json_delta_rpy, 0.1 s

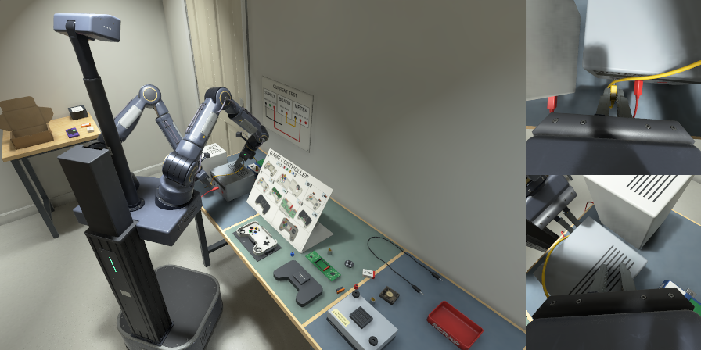R 470 -260 124, -14 59 -80, 99 15 -7, 22. L 349 -142 48, 32 -25 -91, -60 -80 0, 11. Base. Camera -806 -844 980, 79 27 -56, 31 -95 -2

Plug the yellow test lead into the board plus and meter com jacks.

{"right": {"grip": 0.21}, "left": {"position": {"x": 2.6, "y": -1.6, "z": -0.3}, "grip": 0.00}}
